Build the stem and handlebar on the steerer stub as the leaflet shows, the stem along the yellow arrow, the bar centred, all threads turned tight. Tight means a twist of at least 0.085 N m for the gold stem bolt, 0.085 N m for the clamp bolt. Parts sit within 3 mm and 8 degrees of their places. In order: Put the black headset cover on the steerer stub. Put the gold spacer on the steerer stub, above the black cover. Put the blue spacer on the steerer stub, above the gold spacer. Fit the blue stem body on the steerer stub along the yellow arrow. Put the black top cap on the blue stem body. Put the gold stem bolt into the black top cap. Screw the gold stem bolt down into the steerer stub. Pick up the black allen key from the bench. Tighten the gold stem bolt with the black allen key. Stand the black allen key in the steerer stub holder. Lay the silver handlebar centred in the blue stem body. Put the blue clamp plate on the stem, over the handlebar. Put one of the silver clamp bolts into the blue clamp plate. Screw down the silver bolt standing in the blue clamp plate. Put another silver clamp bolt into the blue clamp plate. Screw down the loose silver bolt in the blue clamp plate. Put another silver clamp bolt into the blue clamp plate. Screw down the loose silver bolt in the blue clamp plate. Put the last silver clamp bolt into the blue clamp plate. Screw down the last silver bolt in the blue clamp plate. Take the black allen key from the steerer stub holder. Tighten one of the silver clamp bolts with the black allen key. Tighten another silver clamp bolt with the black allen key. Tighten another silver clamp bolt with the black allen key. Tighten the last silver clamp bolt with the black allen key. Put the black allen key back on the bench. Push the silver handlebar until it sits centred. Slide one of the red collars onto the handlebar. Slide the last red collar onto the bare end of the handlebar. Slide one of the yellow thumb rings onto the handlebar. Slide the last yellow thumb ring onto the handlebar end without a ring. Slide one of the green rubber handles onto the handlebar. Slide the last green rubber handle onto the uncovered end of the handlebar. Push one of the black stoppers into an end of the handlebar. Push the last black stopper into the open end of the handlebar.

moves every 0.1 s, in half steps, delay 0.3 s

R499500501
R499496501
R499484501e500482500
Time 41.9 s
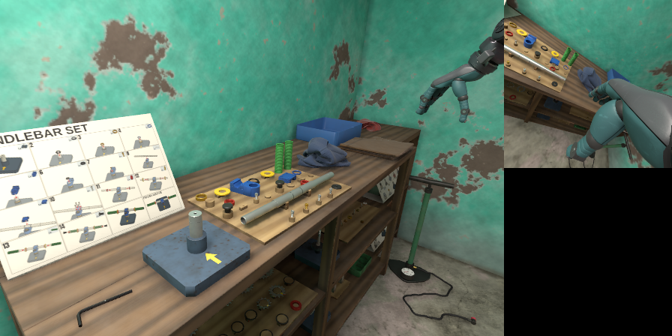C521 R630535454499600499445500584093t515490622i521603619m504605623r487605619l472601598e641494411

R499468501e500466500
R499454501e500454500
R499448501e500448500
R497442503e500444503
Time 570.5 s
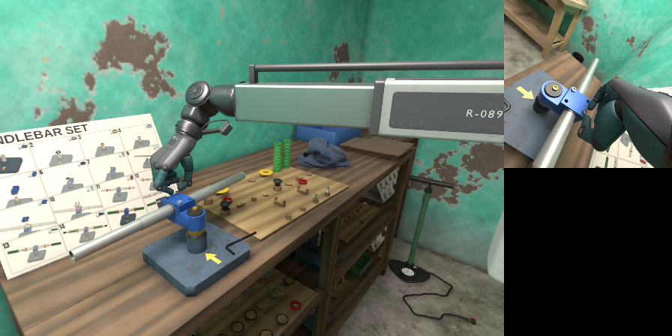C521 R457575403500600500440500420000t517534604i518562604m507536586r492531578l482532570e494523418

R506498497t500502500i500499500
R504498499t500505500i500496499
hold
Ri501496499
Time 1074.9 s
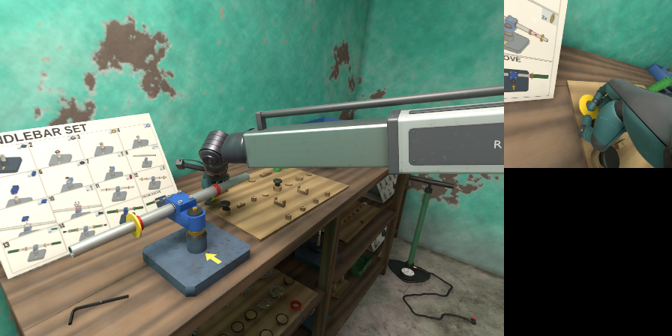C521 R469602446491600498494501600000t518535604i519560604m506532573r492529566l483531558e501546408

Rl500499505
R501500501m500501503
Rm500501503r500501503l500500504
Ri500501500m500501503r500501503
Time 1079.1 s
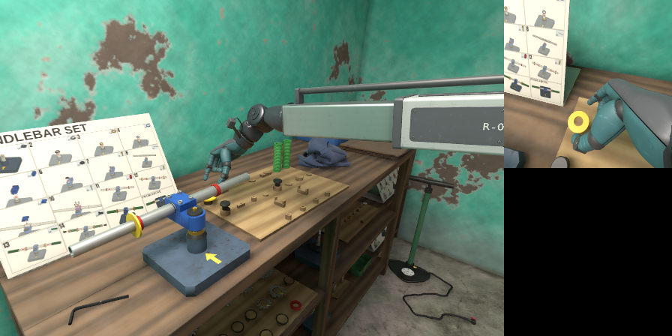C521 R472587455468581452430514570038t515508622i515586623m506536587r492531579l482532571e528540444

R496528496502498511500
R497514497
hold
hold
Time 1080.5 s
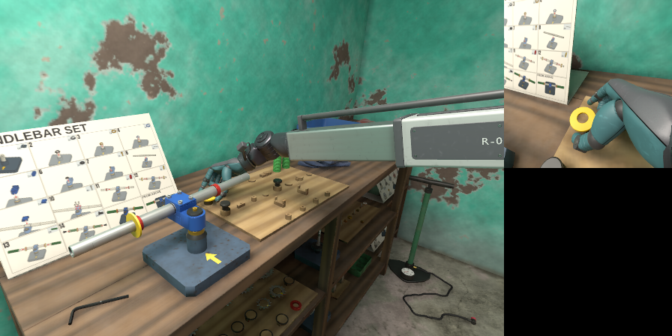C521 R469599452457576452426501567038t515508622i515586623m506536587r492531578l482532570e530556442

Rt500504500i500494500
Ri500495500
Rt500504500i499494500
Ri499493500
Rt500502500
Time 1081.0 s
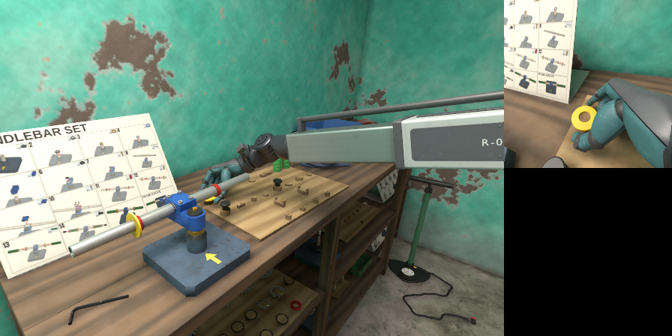C521 R469599451457576451426501567032t515511622i516581623m506536587r492531578l482532570e530556442

Rt500503500i500498500
Rt500503499i500497500m500500499
Rt500508499i501492500m501499496r500499496l501500497
Rt500508499i501490500m501498496l502499496
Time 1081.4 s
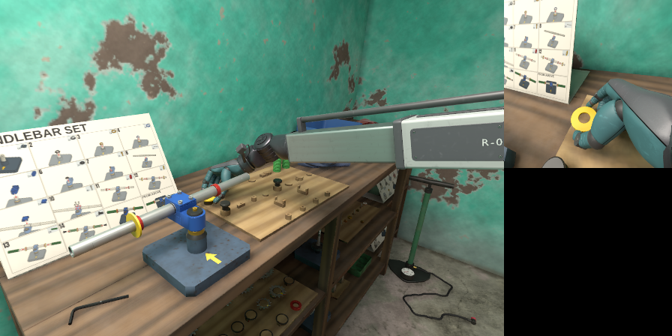C521 R469599451457576451426501567029t515512622i515576623m506536587r492531578l482532570e530556442

Rt500511499i501488499m501498496r500499496
Rt501513498i501486498m500498496r500499496l502499496
Rm500498496r500499496l501499496
Ri501488499m500499496r500499496l501499496
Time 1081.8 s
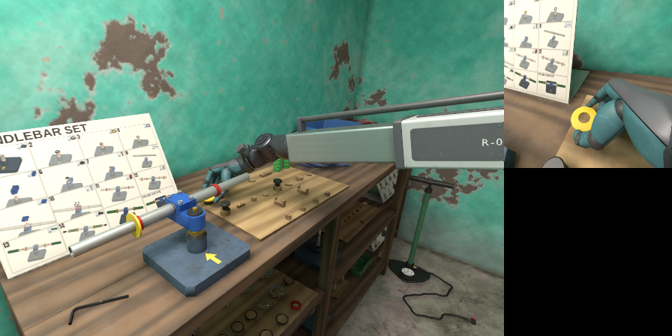C521 R469599451457576451426501567027t515513622i515575623m507534583r492530575l483531567e530556442

Rm500499496r500499496l501499496
R501496501m500499496r500499496
R501482501m500499496r500499496
R504464504i501486498m500499496r500499496l500501499
R514454515
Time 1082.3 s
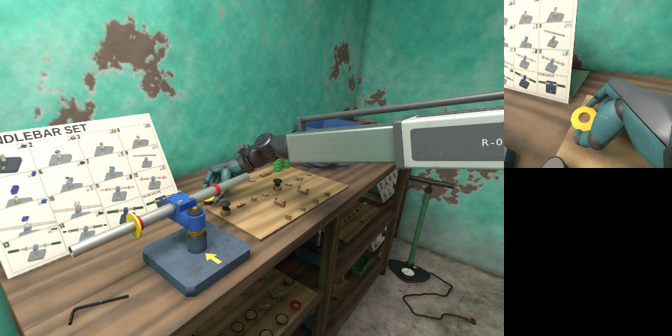C521 R469599451457576451426501567025t515514622i515576623m507532577r492529571l484530561e530556442

R523450525m500500497r500500496l500501499
R530448524494504500500
R533448518486508500500t500512498i502487499m500501498l500501499
R534454507480512499500
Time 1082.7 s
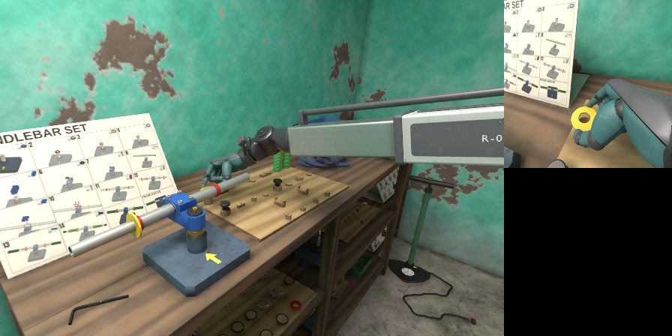C521 R471591454457576451426501567024t515514622i514575623m507531573r492528568l483530559e532548445

R531464495477516499500m500501499r500500497
R530468491475516499500
R529472490473516501500
R526478492475516499500
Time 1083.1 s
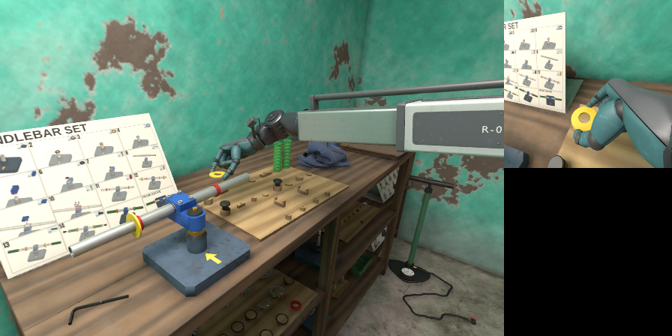C521 R477581456454571447431509572025t515514622i515576623m507532570r492528565l483531557e539540445

R523484492475516499500
R520488492475516499500
R519490494475516499500
R520492495475516499500
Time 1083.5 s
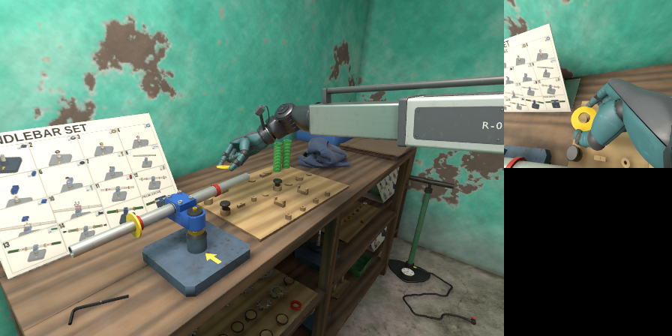C521 R483575453447561441439522576025t515514622i515576623m507532570r492528564l483531557e544537444

R519494494475516499500
R519496494475516499500
R517498495476516498500
R516500493476516498500
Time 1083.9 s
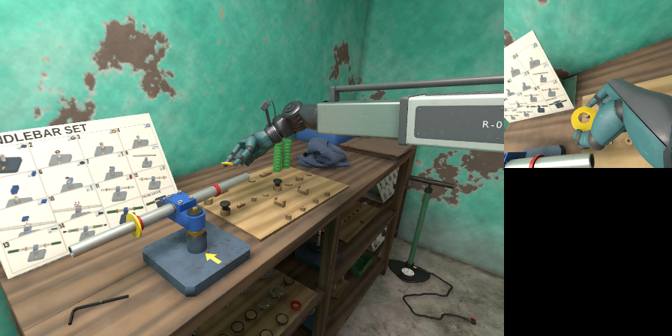C521 R487572451439548437451539578025t515514622i515576623m507532570r492528564l483531557e550536442

R516500493475516499500
R516500493475516499500
R516502493475516499500
R516502493476516498500
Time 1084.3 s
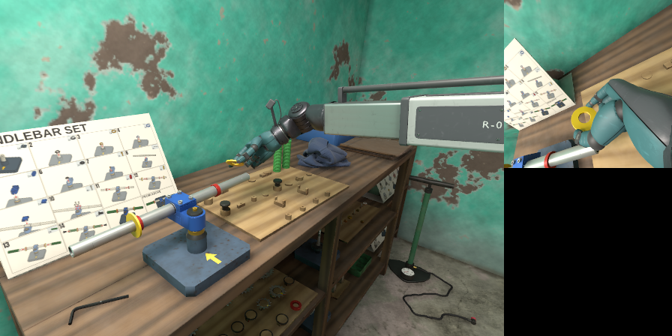C521 R490572449431537437461554574025t515514622i515576623m507532570r492528564l483531557e554536440

R516502496476516498500
R516502496476518498500
R516502493476518498500
R516502493475516499500
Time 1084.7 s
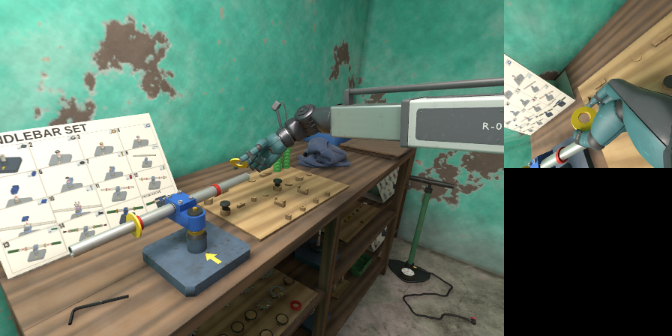C521 R493571448424526440471568567025t515514622i515576623m507532570r492528564l483531557e557537438

R516504493473516498500
R517506492475516496500
R516506491476516498500
R516506491476516498500
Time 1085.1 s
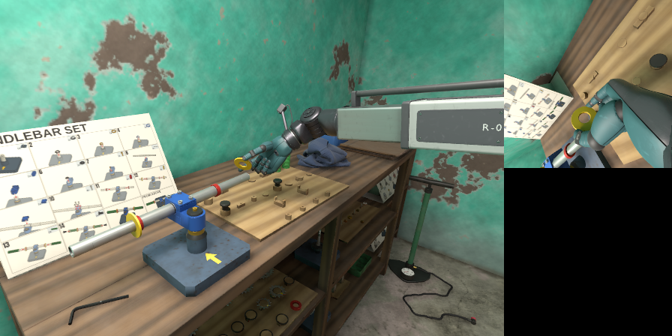C521 R496572447417516447480581556025t515514622i515576623m507532570r492528564l483531557e561538435

R517508492475516496500
R519510491475516496500
R519510491476516498500
R522514491476516498500
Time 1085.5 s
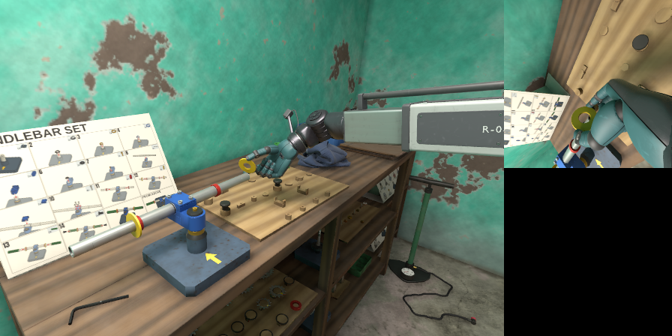C521 R500573444411509456488590542025t515514622i515576623m507532570r492528564l483531557e564539432

R523518489476516498500
R524522488475516496500
R526526487475516496500
R526528487475516496500
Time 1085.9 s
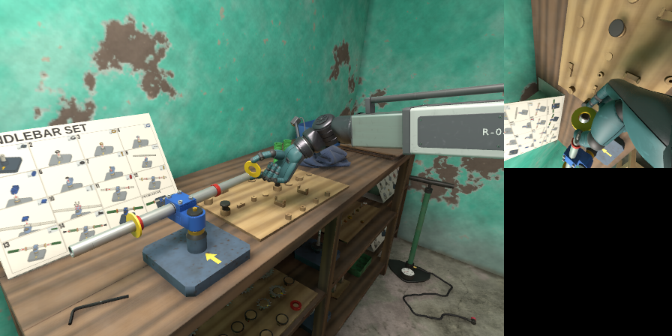C521 R504575442406503467494597525025t515514622i515576623m507532570r492528564l483531557e569542429

R523528484476514498500
R512522478482512498500
R499516476487508498500
R495508483
